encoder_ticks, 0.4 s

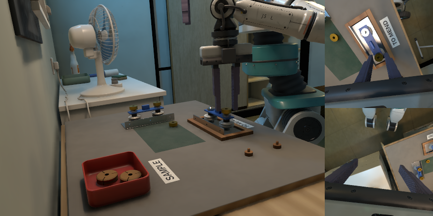R joints 131 10 -94 85 -50 97 -104, 372 8 353, 0 0 -100, 0 100 0, 128. L joints -44 61 55 129 78 -108 115, 246 464 88, 0 0 -100, -99 -17 0, 35. Torso joints 317. Base. Camera 295 1189 273, 17 -95 -24, -98 -16 -8
3538,2163,979,3012,1478,3151,861,128,1548,2744,2675,3521,2940,817,3355,35,317,0,0,2048

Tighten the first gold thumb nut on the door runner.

3538,2163,979,3012,1478,3151,860,128,1548,2743,2676,3521,2940,817,3354,0,317,0,0,2048
